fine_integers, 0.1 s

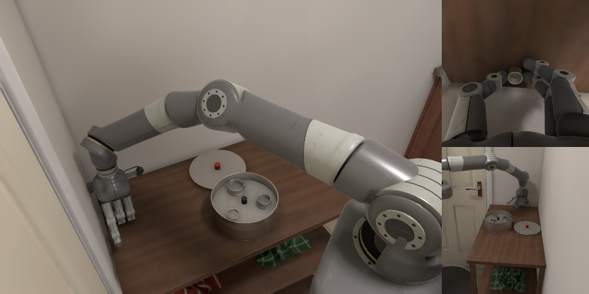R 798 44 28, 4 6 -100, -86 51 0, 29, tips 0 -28 176, 30 24 178, 0 25 179, -30 125 157. Base. Camera 125 445 870, 42 -64 -64, -85 -52 -4
79793,4426,2814,-15268,26732,522,2898,0,-2765,17603,3034,2395,17827,0,2462,17861,-3034,12464,15709,0,0,0

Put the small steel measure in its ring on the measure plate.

79801,4432,2912,-15269,26728,516,1334,0,-2122,17405,3034,1996,17676,0,1923,17660,-3034,12327,15856,19,0,2
